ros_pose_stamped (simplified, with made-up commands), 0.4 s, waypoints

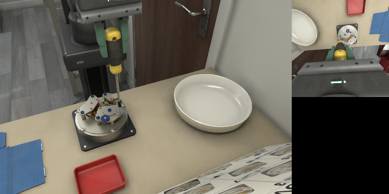R 568 -13 235, 0 0 -100, 4 -100 0, 32. Camera 975 -101 485, -68 27 -69, 36 93 1
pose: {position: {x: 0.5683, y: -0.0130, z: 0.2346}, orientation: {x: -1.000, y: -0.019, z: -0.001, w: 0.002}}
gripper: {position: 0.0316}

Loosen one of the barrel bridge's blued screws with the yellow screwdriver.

pose: {position: {x: 0.5676, y: -0.0128, z: 0.2407}, orientation: {x: -1.000, y: -0.019, z: -0.001, w: 0.002}}
gripper: {position: 0.0005}
